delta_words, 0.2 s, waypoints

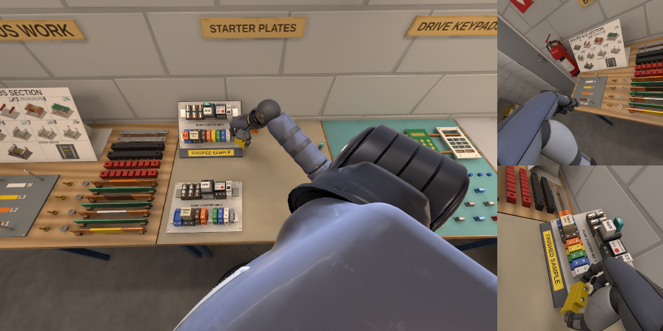R -31 600 499, 0 100 0, -75 0 66, 30, tips 16 16 124, 15 77 125, 6 45 63, -10 43 56, -22 42 51. L -567 297 1, 0 100 0, 70 0 -72, 96, tips 15 12 123, 21 -106 124, 4 -106 125, -13 -107 122, -28 -104 102. Base. Head -44 57. Camera 728, 0 84 54, 100 0 0

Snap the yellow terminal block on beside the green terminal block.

R left 36 up 7 near 25 cw 10 close 15t501518497i502482497m500500500r500500500l500500500 L right 0 tipaway 0 B500500500
